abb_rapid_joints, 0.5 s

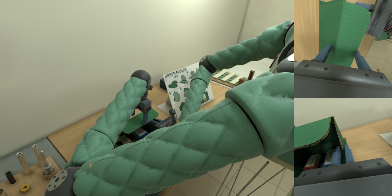R joints 56 29 -113 116 -27 -108 114, 606 -51 110, 95 -20 -23, -21 -98 -1, 14. L joints 53 37 -73 119 57 -96 -27, 618 63 198, 7 -1 -100, -98 20 -7, 75. Torso joints 875. Base. Camera 179 661 770, 47 -71 -53, -83 -56 2
T_ROB_R: MoveAbsJ [55.7,28.7,-113.2,116.0,-27.0,-107.9,113.9], vmax, fine, tool0;
T_ROB_R: g_MoveTo 14.2;
T_ROB_L: MoveAbsJ [53.1,37.1,-73.0,119.2,57.4,-95.9,-26.5], vmax, fine, tool0;
T_ROB_L: g_MoveTo 74.6;
Set_torso [874.9];
Set_base [0.0,0.0,0.0];

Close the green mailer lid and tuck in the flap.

T_ROB_R: MoveAbsJ [53.4,29.2,-111.4,117.4,-28.9,-108.6,112.0], vmax, fine, tool0;
T_ROB_R: g_MoveTo 14.1;
T_ROB_L: MoveAbsJ [53.0,36.9,-73.1,118.8,57.4,-95.9,-26.7], vmax, fine, tool0;
Set_base [0.1,-0.1,-0.1];
